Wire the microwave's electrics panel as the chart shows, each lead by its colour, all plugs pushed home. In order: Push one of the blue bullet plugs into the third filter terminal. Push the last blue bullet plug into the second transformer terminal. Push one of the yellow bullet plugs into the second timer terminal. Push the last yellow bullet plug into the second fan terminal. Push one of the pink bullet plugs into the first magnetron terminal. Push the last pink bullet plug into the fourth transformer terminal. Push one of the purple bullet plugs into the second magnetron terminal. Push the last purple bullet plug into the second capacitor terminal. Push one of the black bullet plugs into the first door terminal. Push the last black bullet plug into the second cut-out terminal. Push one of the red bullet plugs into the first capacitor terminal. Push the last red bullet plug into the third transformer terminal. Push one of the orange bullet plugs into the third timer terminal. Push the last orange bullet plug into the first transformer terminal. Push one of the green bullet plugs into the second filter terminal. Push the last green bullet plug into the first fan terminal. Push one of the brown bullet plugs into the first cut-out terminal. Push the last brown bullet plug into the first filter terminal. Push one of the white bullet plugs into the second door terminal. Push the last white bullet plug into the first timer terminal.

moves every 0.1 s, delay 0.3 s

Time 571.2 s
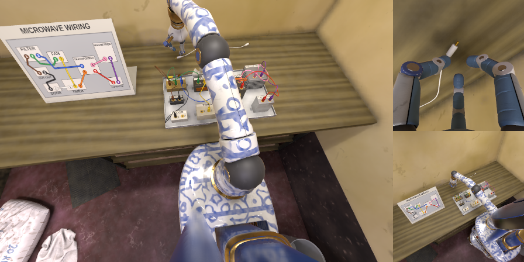C566 R475639433492597522456477587029t500478647i519511647m481511647e510575344 E493566

R498514495496507500500
R498519496497506500500
R499519498499504500500
R500512499
R500504500
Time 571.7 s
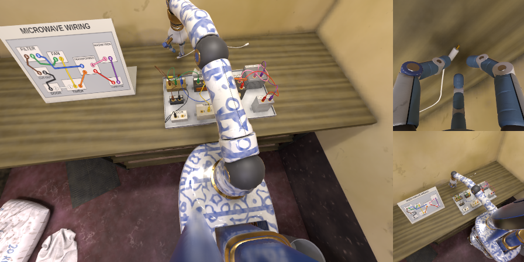C566 R475641432493598520461479589029t500478647i519511647m481511647e510576344 E493566

hold
hold
Rt500501501i497498500m503498500
Rt500503501i495497500m505497500
Rt500503501
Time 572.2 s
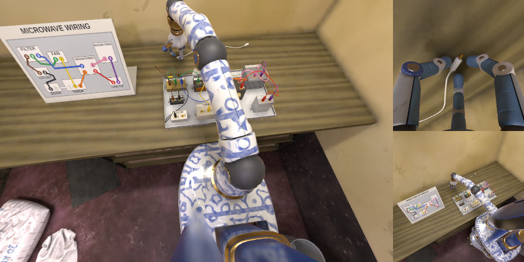C566 R475646432494598519464480591027t500480646i519511647m481511647e509577345 E493566

Rt500504501i495497500m505497500
Rt500504501i495497500m505497500
Rt500504501i495497500m505497500
Rt500499500i497498499m503498499
Rt500503498i495497497m505497497
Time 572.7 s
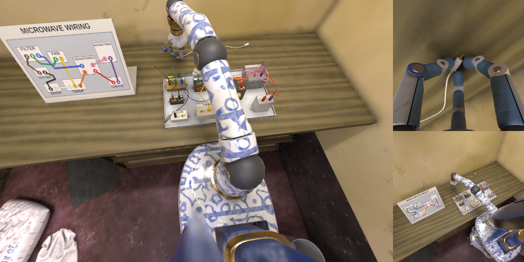C566 R475646431494598519464480591015t500485646i514508647m487508647e509578345 E493566

Rt500505497i493495495m508495495
Ri494496496m506496496
Ri494496497m506496497
Rt500505498
hold
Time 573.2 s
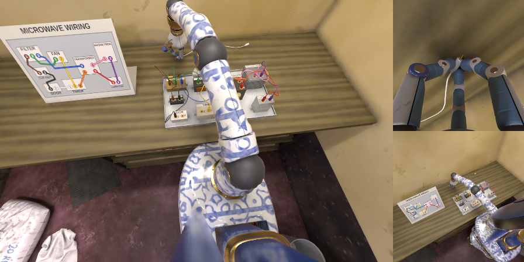C566 R475646432494598519464480591008t500486646i509506645m491506646e509577345 E493566

R500501500
R503501494499501501500
R506500486499502501500
R509500480499504500500
R510501477498506500500
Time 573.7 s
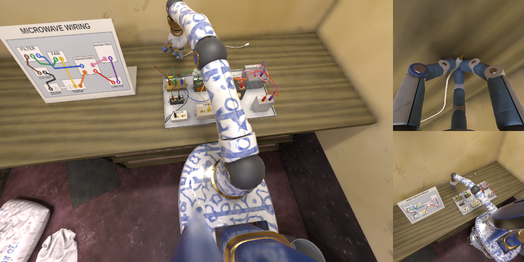C566 R475646431494598519464480591006t500487646i508506645m492506645e509577345 E493566

R511502477498506501500e511475488
R512502476498506501500e511477488
R511503476497506500500e509480488
R509503477497507500500
R506503480496510500500
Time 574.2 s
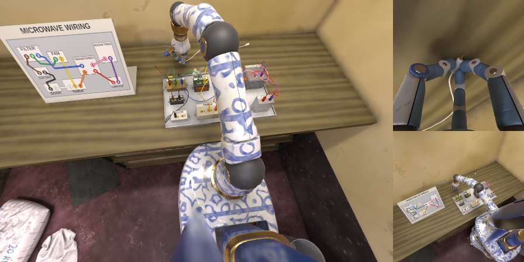C566 R480646421493598518472481594006t500488646i508507645m493507645e513564339 E493566

R502504485495513500500t500505498i495494497m505493497
R491504495494516501500t500506498i494494496m505493496
R482504505494519501500t500507497i493493495m506492495
R476504511494521500500t500506497i495495496m506493496
R475504512494521500500t500504498i497496498m503495498
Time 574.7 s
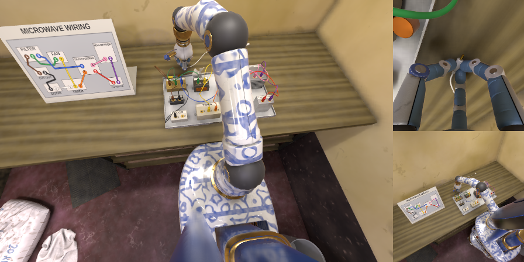C566 R483647411496599513490486599006t500488646i508507645m493508645e516556333 E493566

R477504512495519500500
R480504510496516500500
R487504506498509500500
hold
hold
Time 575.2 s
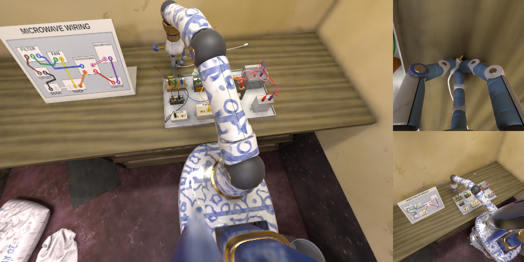C566 R472647416499600505525496597006t500486646i507506645m493506645e506569339 E493566

hold
Rt500504499i499497499m502497499
Rt500498500i505501501m496500500
Rt500492500i512505501m489504501
Rt500490501i514506502m487506502
Rt500490501i513506502m487506502
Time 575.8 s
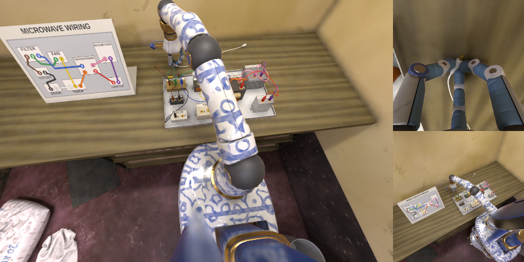C566 R470647417499600504530497595006t500486646i507506645m492506645e504573341 E493566

Rt500490502i506503501m489505502
Rt500491502m491504502
Rt500492502m492504502
Rt500493502
R500502500t500499501i497498499m501500500
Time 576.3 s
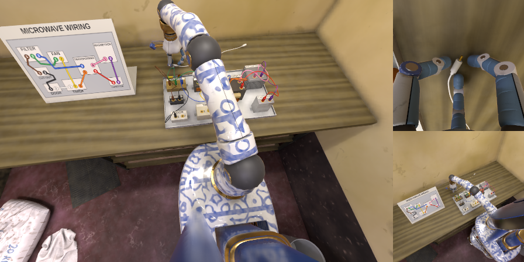C566 R470647417499600504530497595030t500478645i521512646m480511646e504574341 E493566

R500498500t500505499i492495497m507496498
R500492500t500509498i488493495m512493496
R500486501501500501500t500508497m511494496
R500484501502500501500t500496502i506504503m495503503
R500483500502500501500m491505504
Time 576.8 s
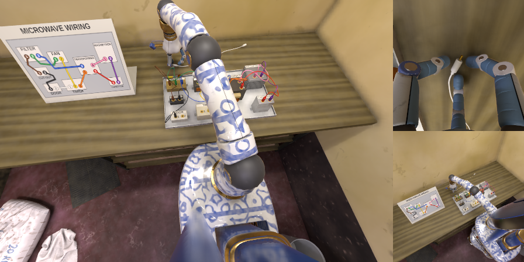C566 R470646416499600503530497595026t500478645i517510645m482511645e504574341 E493566

R500481500503500501500
R500480500503500501500i504502501
R500480500503500501500t500499500
R500486500
R501493499
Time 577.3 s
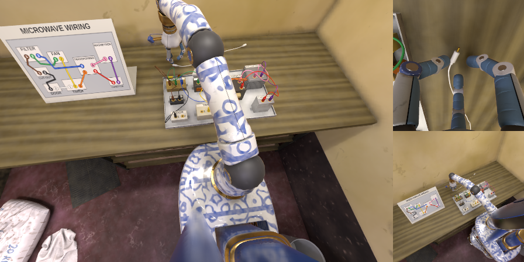C566 R470637417497600507530494595031t500476647i520512647m480512647e505569339 E493566

R500498500
hold
hold
R501499500500505500500t500503499i497498499m503498499
R503497499499510500500t500506498i493496497m508496497
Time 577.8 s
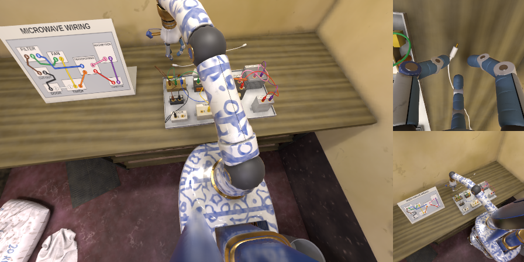C566 R470633417496599509530492595033t500476647i521512647m479512647e506565337 E493566

R504497498498517501500t500502499i498498499m503499499
R505497498498523501500t500499501i502501501m498501501
R506498498497528500500
R506498498497530500500
R506499498497530500500
